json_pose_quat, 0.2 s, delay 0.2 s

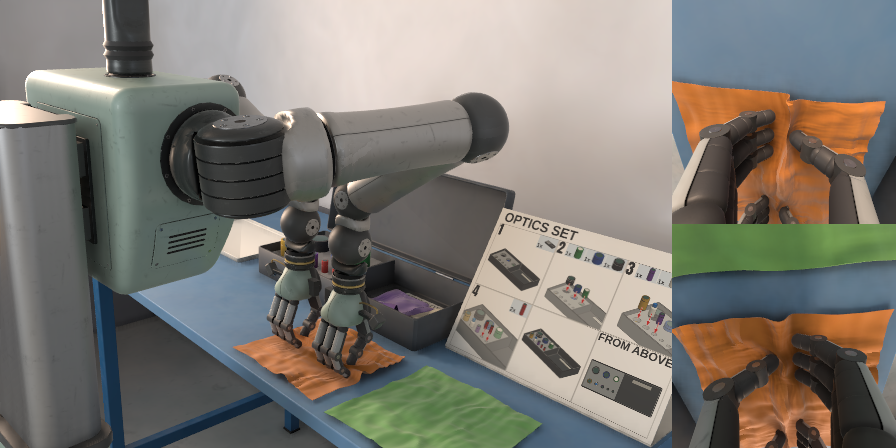R 402 -89 16, -1 0 -100, -100 5 1, 15, tips 0 -15 142, 23 18 145, 0 17 145, -23 19 145. L 412 55 16, -1 0 -100, 100 -5 -1, 17, tips 0 15 142, 23 -19 145, 0 -19 145, -23 -19 145. Base. Camera -415 -899 647, 66 69 -30, 72 -69 2
{"right": {"position": [0.402, -0.089, 0.016], "rotation": [0.004, 0.689, -0.725, -0.004], "gripper": 0.015, "thumb": [0.000, -0.015, 0.142], "index": [0.023, 0.018, 0.145], "middle": [0.000, 0.017, 0.145], "ring": [-0.023, 0.019, 0.145]}, "left": {"position": [0.412, 0.055, 0.016], "rotation": [0.005, -0.725, -0.689, 0.005], "gripper": 0.017, "thumb": [0.000, 0.015, 0.142], "index": [0.023, -0.019, 0.145], "middle": [0.000, -0.019, 0.145], "ring": [-0.023, -0.019, 0.145]}, "base": [0.000, 0.000, 0.000]}

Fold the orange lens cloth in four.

{"right": {"position": [0.406, -0.089, 0.016], "gripper": 0.003, "thumb": [0.000, -0.009, 0.141], "index": [0.023, 0.012, 0.144], "middle": [0.000, 0.012, 0.144], "ring": [-0.023, 0.013, 0.144]}, "left": {"position": [0.417, 0.056, 0.014], "rotation": [0.003, -0.724, -0.689, 0.004], "gripper": 0.006, "thumb": [0.000, 0.010, 0.141], "index": [0.023, -0.013, 0.145], "middle": [0.000, -0.014, 0.145], "ring": [-0.023, -0.013, 0.145]}}
